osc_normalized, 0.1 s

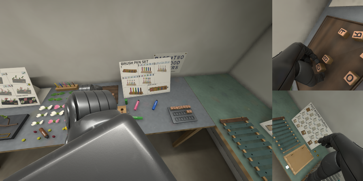R 441 -412 481, 0 0 -100, 100 0 0, 96, tips 15 -12 123, 21 106 124, 4 106 125, -13 107 122, -28 104 102. L 54 665 26, -14 13 -98, -70 -72 0, 14, tips 15 -26 124, 15 -68 125, 7 -43 74, -10 -40 65, -21 -39 60. Base. Head 57 48. Camera 32 65 671, 37 55 -75, 83 -55 0

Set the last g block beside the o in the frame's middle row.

[0.000, 0.000, 0.000, 0.000, 0.000, 0.000, -1.00, 0.000, 0.000, 0.000, 0.000, 0.000, 0.000, 0.000, 0.000, 0.000, 0.000, 0.000, 0.000, 0.000, 0.000, 0.000, 0.000, 0.000, 0.000, 0.000, 0.000, 0.000, 0.77, -0.002, -0.018, 0.000, 0.000, 0.017, 0.000, 0.000, 0.000, 0.000, 0.000, 0.000, 0.000, 0.000, 0.000, 0.000, 0.000, 0.000, 0.000, 0.000, 0.000]
